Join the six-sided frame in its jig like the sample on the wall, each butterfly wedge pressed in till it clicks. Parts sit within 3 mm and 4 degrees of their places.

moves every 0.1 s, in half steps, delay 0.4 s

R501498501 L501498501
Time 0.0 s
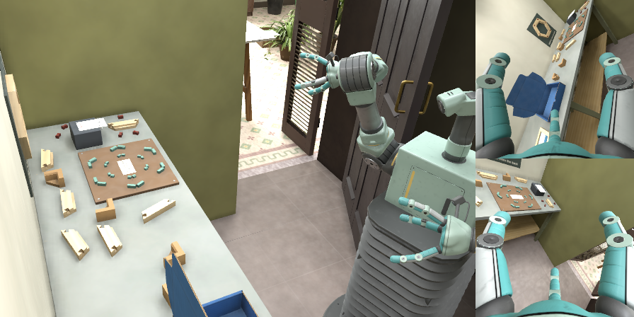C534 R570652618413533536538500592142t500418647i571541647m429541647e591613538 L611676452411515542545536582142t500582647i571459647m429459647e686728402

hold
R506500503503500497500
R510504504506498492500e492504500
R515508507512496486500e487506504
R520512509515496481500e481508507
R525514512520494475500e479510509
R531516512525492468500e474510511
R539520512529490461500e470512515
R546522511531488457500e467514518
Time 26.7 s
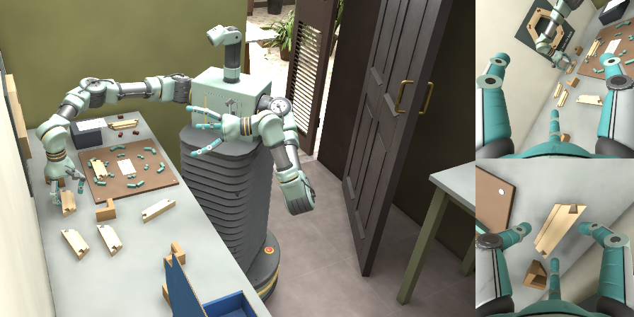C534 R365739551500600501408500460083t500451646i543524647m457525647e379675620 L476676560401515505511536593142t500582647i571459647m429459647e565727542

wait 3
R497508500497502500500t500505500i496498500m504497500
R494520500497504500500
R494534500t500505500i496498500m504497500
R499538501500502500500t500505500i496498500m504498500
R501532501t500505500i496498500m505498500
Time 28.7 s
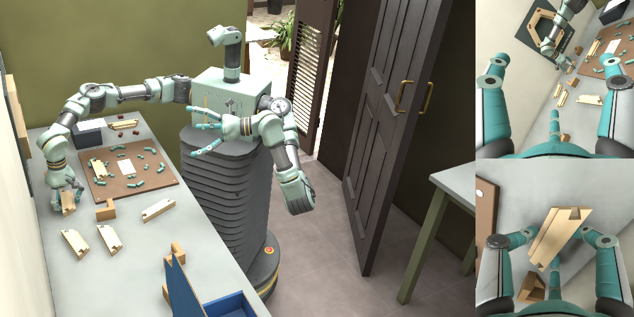C534 R364747550500600499407500462058t500462647i530518647m467519646e378680620 L476676560401515505511536593142t500582647i571459647m429459647e565728542

R501458501t500512497i492492497m507493497
R501460501t500511497m504493498
R503466503i496492498m503493499
Rm502492499
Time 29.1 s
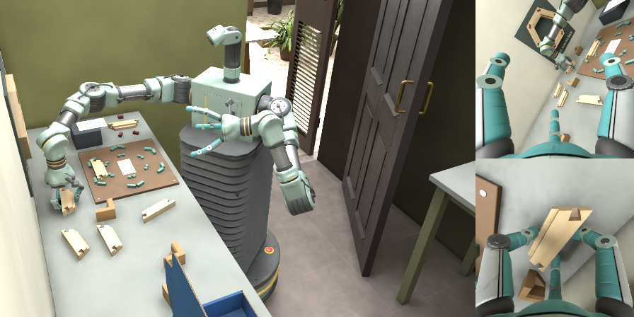C534 R364745550500600500407500462051t500464646i527518646m473518646e378679620 L476676560401515505511536593142t500582647i571459647m429459647e565728542

R503490503
Ri497491498
R501496501
hold
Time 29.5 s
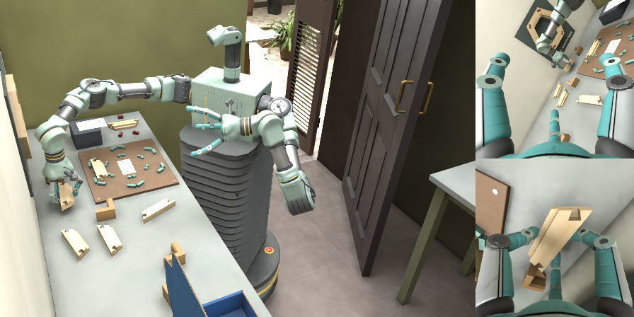C534 R364739550500600499407500462049t500464646i525517646m474517646e379676620 L476676560401515505511536593142t500582647i571459647m429459647e565728542

R503494503i498491498m502492498 L501496501
R506488506 L493492498
R511478512497502503500 L480490494502498496500
R525468523490504507500i499491498m500492498 L465502486505492485500
R539460538480506514500 L454518483511486473500
R550460549473508518500 L450530482514482465500
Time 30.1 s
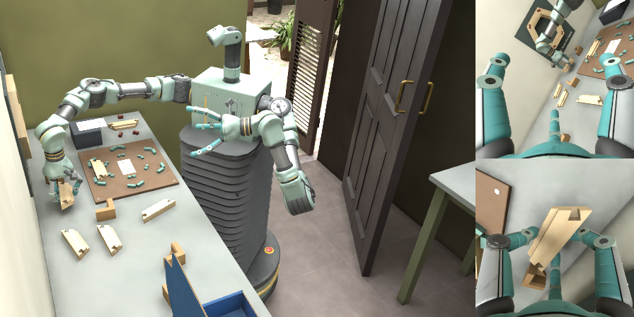C534 R364739550500600500407500462049t500464646i526516646m474517646e379675620 L476676560401515505511536593142t500582647i571459647m429459647e565728542

R557460557467508520500 L447536482515478464500
R562464557464508520500 L448536480514476462500
R565468557463508519500 L447538479512474464500
R565470557464510517500 L448538480511472465500
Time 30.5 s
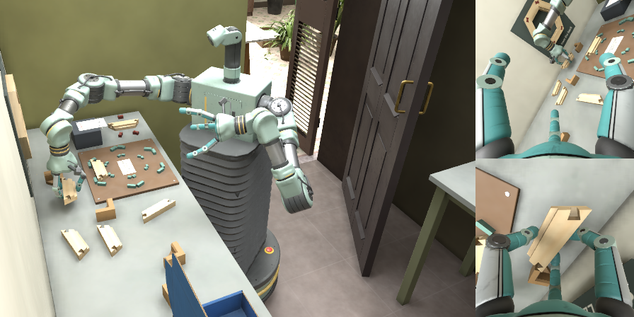C534 R367735553496600495407494464049t500463646i526516645m474516645e375672627 L471677557403522502510533594142t500582647i571459647m429459647e562722539

R564472558464510517500 L448538480509470466500
R562472557467508518500 L448538480508468468500e436446494
R558472552468506516500 L447538479508468468500e431442500
R548474542476506512500 L447538482506466469500e433434503
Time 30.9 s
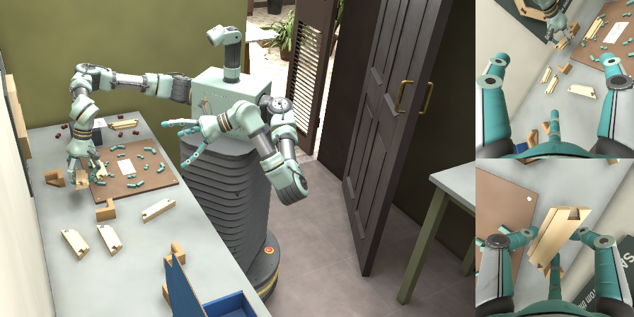C534 R377728562483595474407476472049t500463646i526516645m474516645e368671646 L462684553410544493503523597142t500582647i571459647m429459647e555710535

R536480532484504507500e501496510 L445538480505466470500e443420504
R522488518e500498503 L448538480502466473500e445418508
R511494509499500501500 L451538480502466476500e442428514
L459530483500474483500e449442516
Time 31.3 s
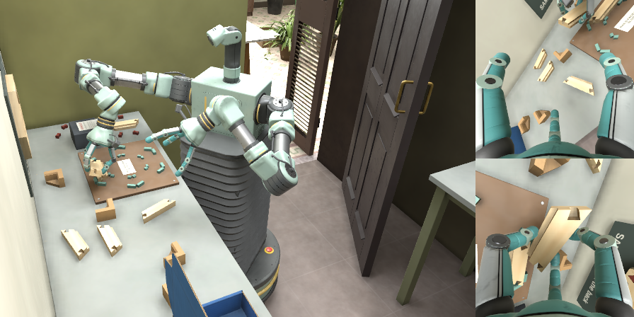C534 R387723571471585456409461484049t500463646i526516645m474516645e366671656 L452692549424562480489518598142t500582647i571459647m429459647e544699534

L468524486500482489500e464462512
L482512492499492496500e481482507
Le490492504
hold
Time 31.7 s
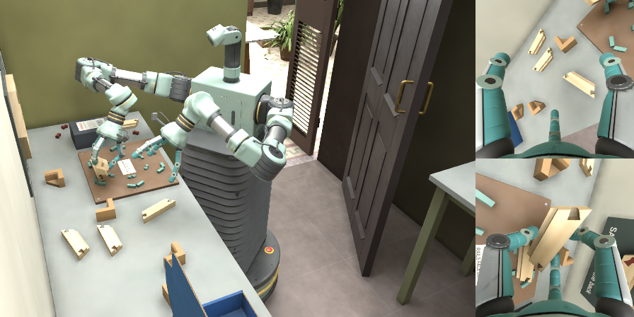C534 R391721575468581451411457488049t500463646i526516645m474516645e366670658 L442701545443575467470519593142t500582647i571459647m429459647e532683536

L504498502
hold
hold
B502503494
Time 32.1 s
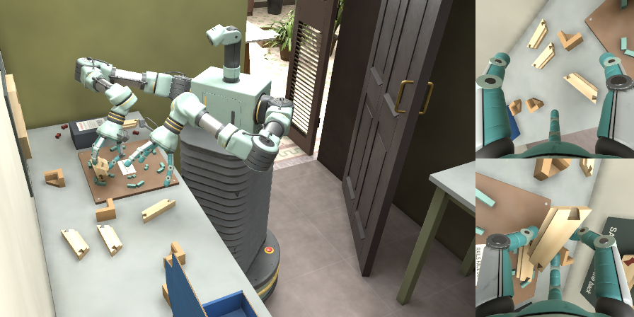C534 R391721575468581451411457488049t500463646i526516645m474516645e366670658 L438704543448577463465521592142t500582647i571459647m429459647e529679537

B505508482
Ri498492499m500492500 B510514468
B514519456
B517525445
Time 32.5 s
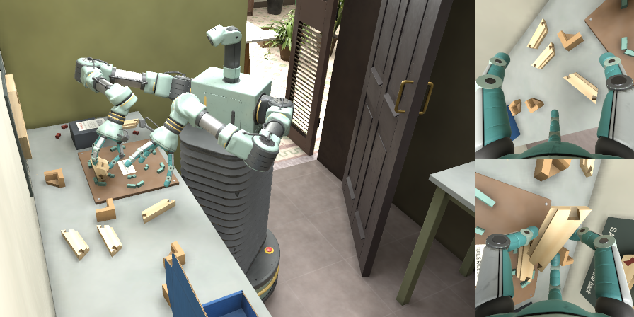C534 R391721575468581451411457488049t500463646i526516645m474516645e366670658 L438704543448577463466521592142t500582647i571459647m429459647e530680537

Ri493495497m508495497 B520529435
B523532427
B525534421
Ri495493498m504494498 B526535418
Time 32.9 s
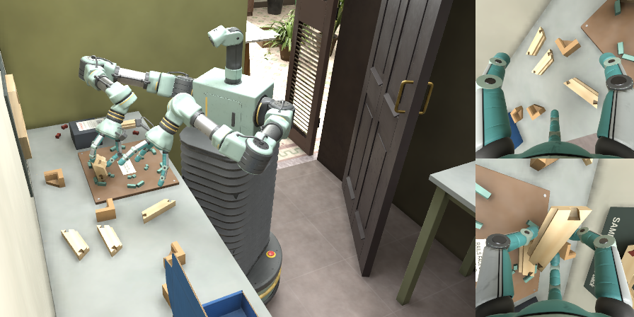C534 R388721580464581453410457495049t500463646i526516646m473516646e369670664 L433703544445577467473521594142t500582647i571459647m429459647e524680530

B527536418
B526535420
B524533424
Ri497492498m503493498 B522530430
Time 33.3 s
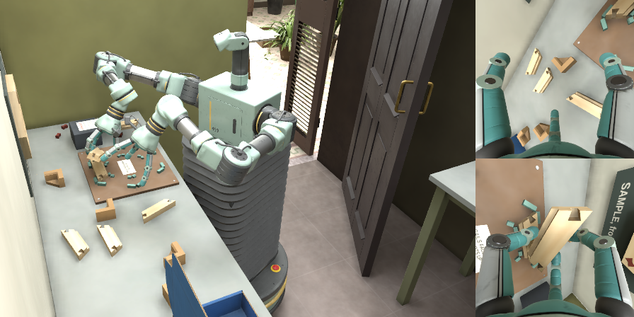C534 R382721593454581463411457515047t500463646i523517645m476517645e384670681 L417704548439577481495520598142t500582647i571459647m429459647e500680513

B519527438
B516523448
B512517461
B508512474
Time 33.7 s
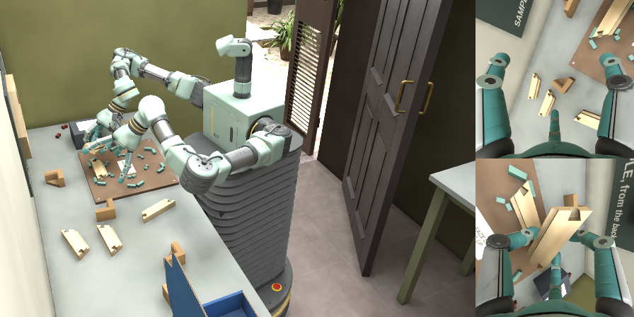C534 R379721605448581473416457532047t500463646i523517645m476517645e396670690 L405704553437577493514520597142t500582647i571459647m429459647e482680505

B504506487
Ri497492498m502493499
R504496502
hold
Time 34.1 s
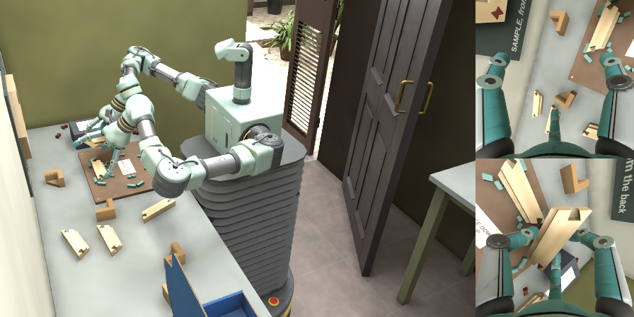C534 R378721615444581481422457545047t500463646i524516645m476516645e408670696 L396704560436577503528520594142t500582647i571459647m429459647e464680500

hold
hold
hold
Ri498491498m501492498
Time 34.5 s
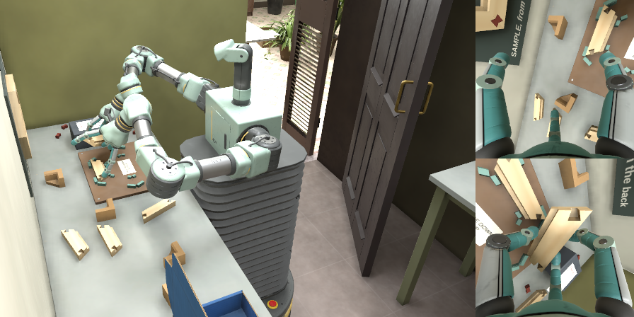C534 R378721617444581482423457547047t500463646i524516645m476516645e410670697 L395704562436577504531521593142t500582647i571459647m429459647e462680499

hold
hold
R504496504500500497500
R507498510502502493500
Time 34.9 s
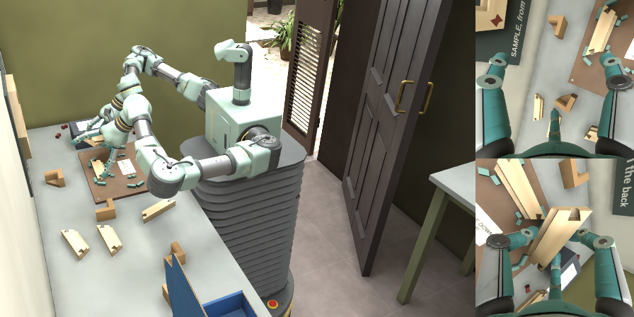C534 R378721616444581482423457547047t500463646i524516645m476516645e410670697 L395704561436577504531520593142t500582647i571459647m429459647e462680499

R508502517503504483500
R508510523506508472500
R508516523507510463500
R508520523508510459500i499491498m500493499
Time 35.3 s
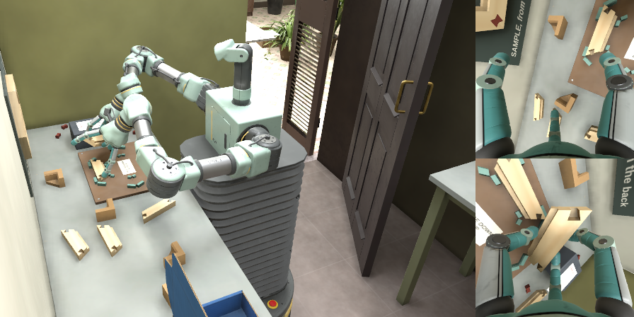C534 R378721616444581482423457547047t500463646i524516645m476516645e410670697 L395704561436577504531520593142t500582647i571459647m429459647e462680499

R508522523508510459500
R508522523509510461500
R508524520511510462500
R508524520511510462500
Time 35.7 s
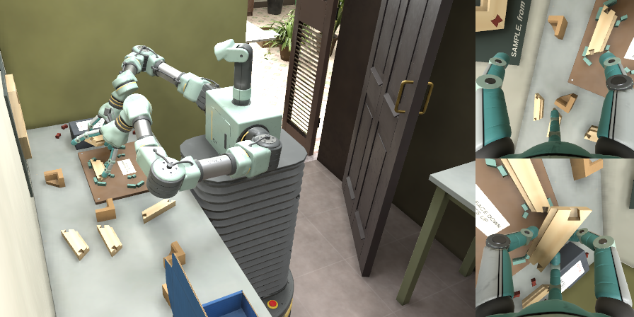C534 R380724621459590487418470549047t500463646i524516645m476516645e411671698 L395704561436577504531521593142t500582647i571459647m429459647e462680499

R505524517511510462500
R505524514509510466500
R505526511508508476500
R505524509505504487500
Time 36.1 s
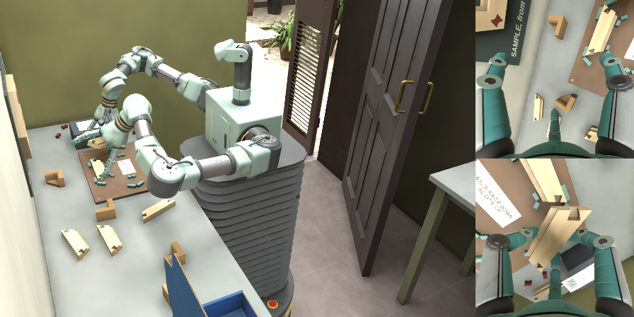C534 R381728625478597493416485552047t500463647i524516645m476516645e410671697 L395704561436577504531521593142t500582647i571459647m429459647e462680499

R504516504503502494500
hold
hold
hold
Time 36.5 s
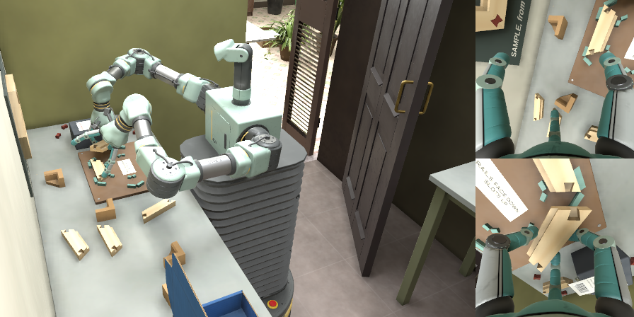C534 R382733628499600500418499557047t500463647i524516645m476516645e408672693 L395704561436577504531520593142t500582647i571459647m429459647e462680499

hold
hold
hold
R504496499
hold
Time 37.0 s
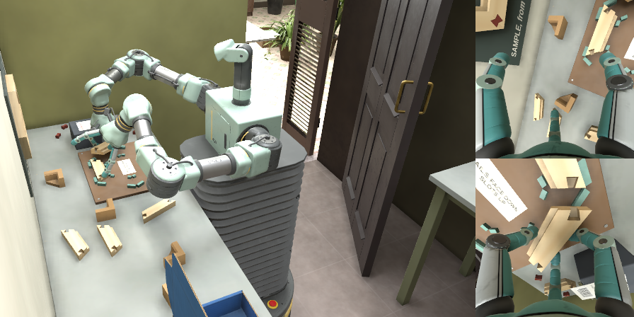C534 R382735628502600501418500558047t500463647i524516645m476516645e407673693 L395704561436577504531520593142t500582647i571459647m429459647e462680499

hold
R503496497
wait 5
R499500487496498498500
R496504476494496497500
R496510476
R500514486
R503516497
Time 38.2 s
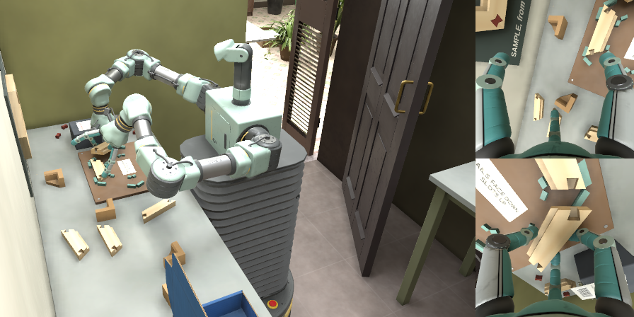C534 R383735628501600501418500558047t500463647i524516645m476516645e407673693 L395704561436577504531520593142t500582647i571459647m429459647e462680499

R503516500
R503514500
R503512497
R504510496
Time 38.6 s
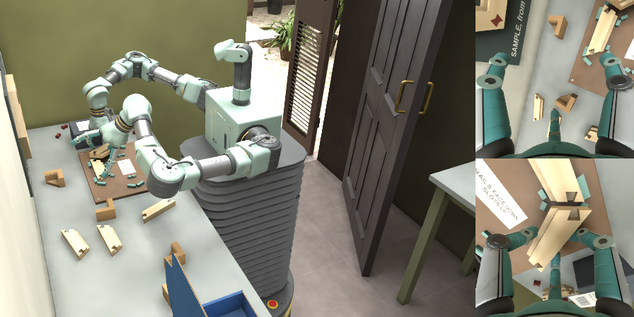C534 R382738624503600499417503556047t500463647i524516645m476516645e406674691 L395704561436577504531520593142t500582647i571459647m429459647e462680499

R504512496
R503514497
R503516497
R503516500i495495499m505496499
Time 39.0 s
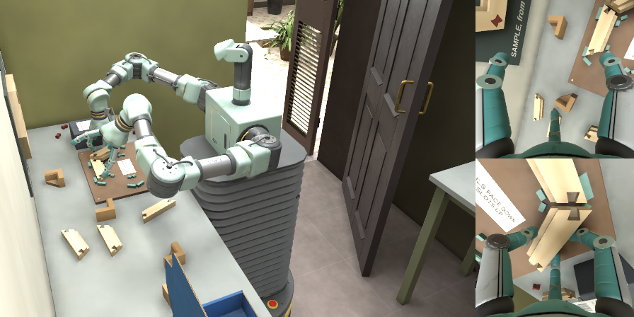C534 R382741624503600499417503556047t500463647i524516645m476516645e405676691 L395704561436577504531521593142t500582647i571459647m429459647e462680499

R503514500
L501498499
hold
Ri496494498m502494499
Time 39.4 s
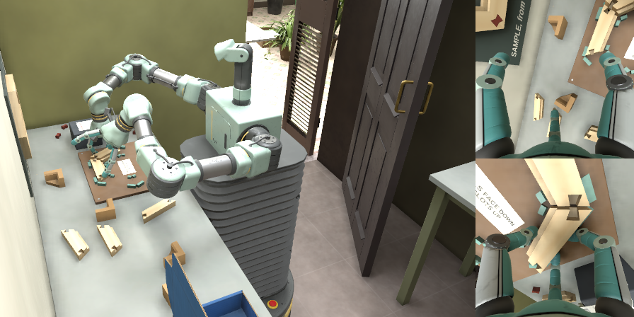C534 R382743624503600499417503556047t500462647i524515645m476515644e405677690 L395704561436577504531521593142t500582647i571459647m429459647e462680499

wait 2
R500500503490500498500
R500500503483502497500
R500502503483502497500
hold
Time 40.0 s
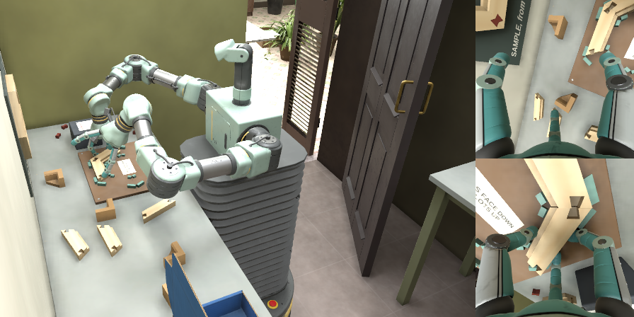C534 R382744624503600499417503556045t500463646i522516645m478516645e405678690 L395704561436577504531520593142t500582647i571459647m429459647e462680499

Rt500512498i497493498m500493499
hold
hold
hold
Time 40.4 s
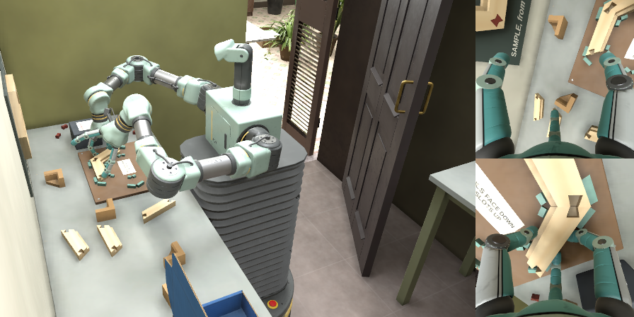C534 R382744624505599491418509556045t500462647i522515645m479516644e406680694 L395704561436577504531521593142t500582647i571459647m429459647e462680499

R501488501
R503476500
R503466500
R503460500
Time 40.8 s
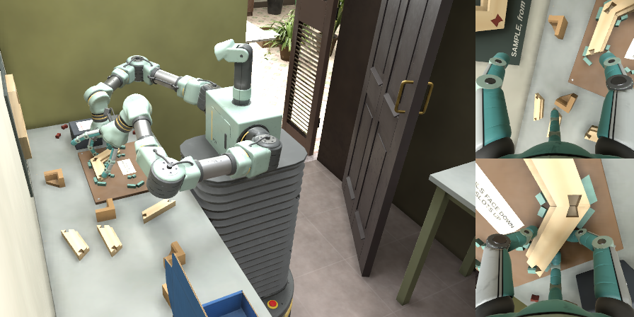C534 R382744624505599491418509556045t500462647i522515645m478515644e407680694 L395704561436577504531520593142t500582647i571459647m429459647e462680499

R503466500
R501472499i497495499m503496499
hold
R501490499
